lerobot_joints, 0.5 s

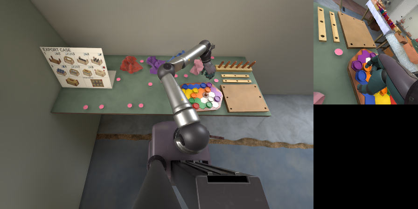R joints -17 91 -87 65 52 86 89, 562 -245 118, -1 0 -100, -70 -71 0, 36, tips 15 12 125, 15 82 126, 6 44 75, -10 40 66, -22 39 60. Torso joints 703. Base. Camera 3 154 795, 41 0 -91, 0 -100 0
{"j1.pos": -17.2, "j2.pos": 90.7, "j3.pos": -87.0, "j4.pos": 64.7, "j5.pos": 52.2, "j6.pos": 86.1, "j7.pos": 89.4, "grip.pos": 37, "thumb_x.pos": 15.1, "thumb_y.pos": 11.7, "thumb_z.pos": 124.6, "index_x.pos": 15.5, "index_y.pos": 81.6, "index_z.pos": 125.5, "middle_x.pos": 5.9, "middle_y.pos": 43.6, "middle_z.pos": 74.6, "ring_x.pos": -10.2, "ring_y.pos": 40.1, "ring_z.pos": 66.1, "little_x.pos": -21.6, "little_y.pos": 38.6, "little_z.pos": 59.8, "t1.pos": 703.1, "forward.pos": 0.0, "left.pos": 0.0, "turn_left.pos": 0.0}

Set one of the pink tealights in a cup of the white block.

{"j1.pos": -28.4, "j2.pos": 91.3, "j3.pos": -86.4, "j4.pos": 68.5, "j5.pos": 54.0, "j6.pos": 74.6, "j7.pos": 75.9, "grip.pos": 28, "thumb_x.pos": 15.0, "thumb_y.pos": 20.1, "thumb_z.pos": 123.7, "index_x.pos": 15.5, "index_y.pos": 70.6, "index_z.pos": 124.6, "middle_x.pos": 5.9, "middle_y.pos": 43.6, "middle_z.pos": 72.5, "ring_x.pos": -10.3, "ring_y.pos": 40.2, "ring_z.pos": 65.5, "little_x.pos": -20.6, "little_y.pos": 39.6, "little_z.pos": 58.8, "t1.pos": 708.7, "forward.pos": 0.1, "left.pos": 0.0, "turn_left.pos": 0.0}
